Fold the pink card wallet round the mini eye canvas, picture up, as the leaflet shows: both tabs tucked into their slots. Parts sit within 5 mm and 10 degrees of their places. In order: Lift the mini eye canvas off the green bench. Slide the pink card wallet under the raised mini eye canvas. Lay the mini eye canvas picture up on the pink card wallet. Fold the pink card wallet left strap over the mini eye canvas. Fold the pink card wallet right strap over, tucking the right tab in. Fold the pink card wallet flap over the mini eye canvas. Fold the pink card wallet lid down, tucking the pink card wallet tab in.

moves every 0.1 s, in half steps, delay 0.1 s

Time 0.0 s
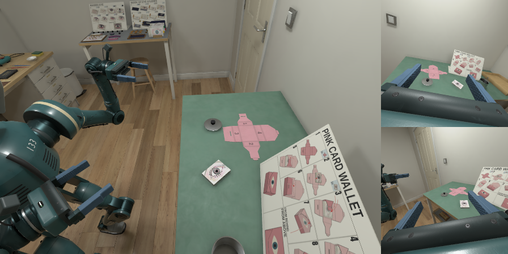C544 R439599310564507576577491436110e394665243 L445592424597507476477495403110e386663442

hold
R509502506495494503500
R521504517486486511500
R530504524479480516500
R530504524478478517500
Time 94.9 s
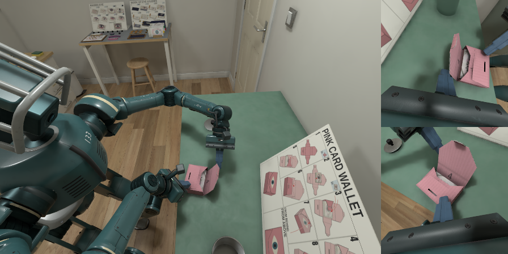C544 R490661335552576540561500421000e446594245 L516659351490577437401500515000e468629436

L461482480514496503500
L462486474527494504500
L469494475533494507500
L480506477534494509500
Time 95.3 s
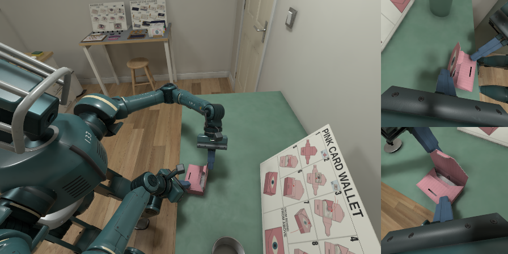C544 R490661335552576540561500421000e446594245 L509656347490584447401496512000e471625433

L489514479534496509500
L491518482533496507500
L489520490533496507500e525474450
L491518497534496509500
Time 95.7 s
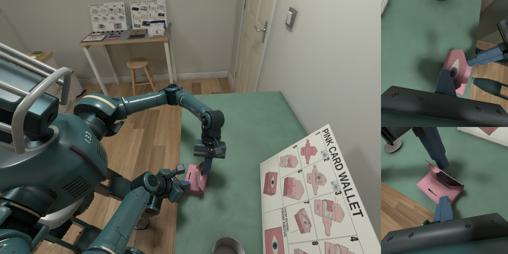C544 R490661335552576540561500421000e446594245 L506658343487594469401489506000e477620423

L493518500534496509500
L494518502533496507500
L496518500533496507500
L498516501530496507500
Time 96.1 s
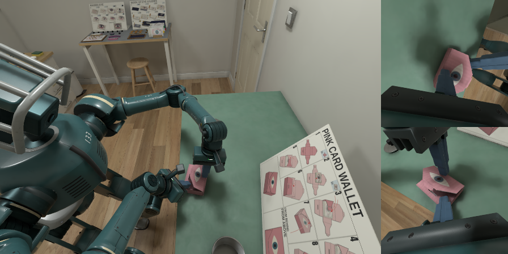C544 R490661335552576540561500421000e446594245 L505661343483598493402482500000e481616412

L504512500519498504500
L509510499
L512508497
L511508498
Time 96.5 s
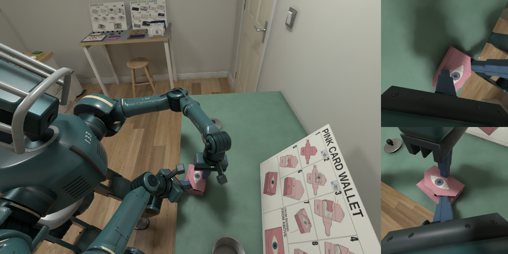C544 R490661335552576540561500421000e446594245 L505663343480598505402480496000e482616406

L509508499
hold
hold
hold
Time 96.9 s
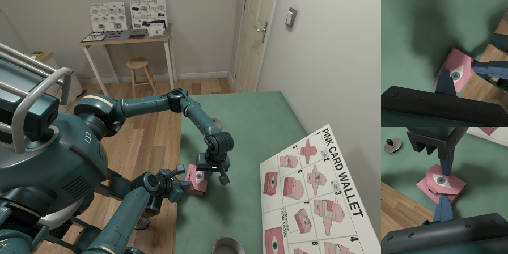C544 R490661335552576540561500421000e446594245 L507663343480598505402480496000e482616406

hold
L502508499497500492500
L503510501496500486500
L503510501496500486500
L503510501495500489500
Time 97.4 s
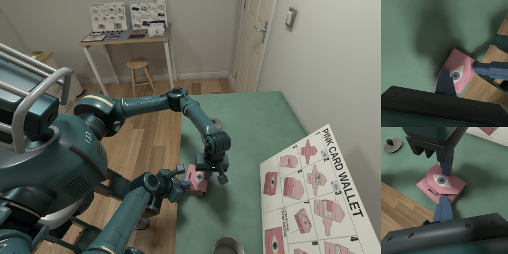C544 R490661335552576540561500421000e446594245 L507663343487599503401487496000e482615409

L503510501496500491500
L503510501497500492500
L500508500497500492500
L494506502
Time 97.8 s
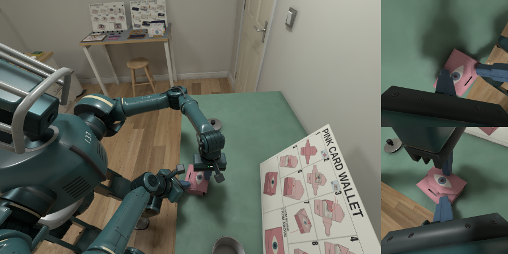C544 R490662335552576540561500421000e446594245 L507664343494600502400494496000e481615411

L492506503498500497500
L494506502
L492506503499502503500
L492506503
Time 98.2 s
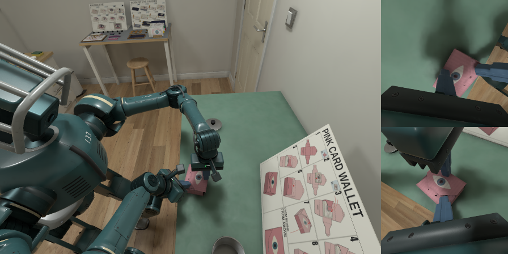C544 R490662335552576540561500421000e446594245 L506663343497600501400497496000e481615412

L494506502500500504500
hold
L498508501
hold
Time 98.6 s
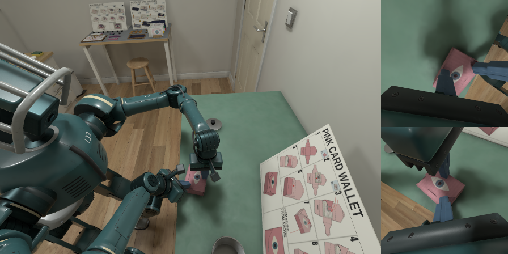C544 R490662335552576540561500421000e446594245 L505663343495600502400495496000e481615412

hold
hold
hold
R496506498 L500486507493500500540
R492494495498498504540e494484499 L501468516484500501540
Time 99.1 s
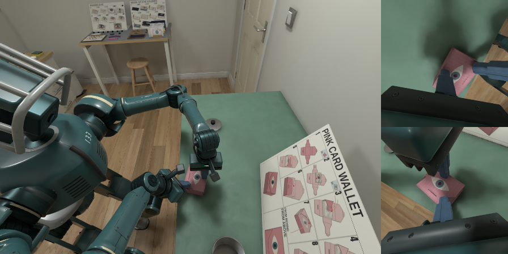C544 R490661335552576540561500421000e446593245 L505663343495600501400495496000e480615414

R491480489498496501540e485476488 L505464526473498499540
R494470483502492499540e478476476 L505474533467496497540
R498474475503488498540 L505482537465496497540
R500478471505482497540 L507482536463498495540
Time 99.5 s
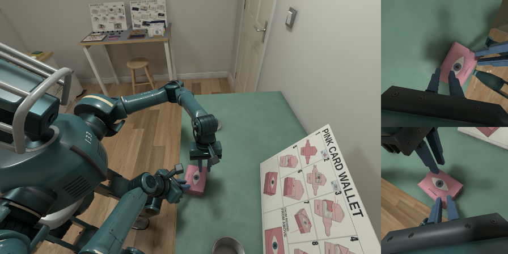C544 R489657332550576542565500424022e442589240 L505657349497598481400496495030e474616429

R501482468505480497540 L506480539463498495540
R502484466505478497540 L506480539463496495537
R502486466504478495536 L506480539463496495500
R502484466504480495500 L505480537465498497500
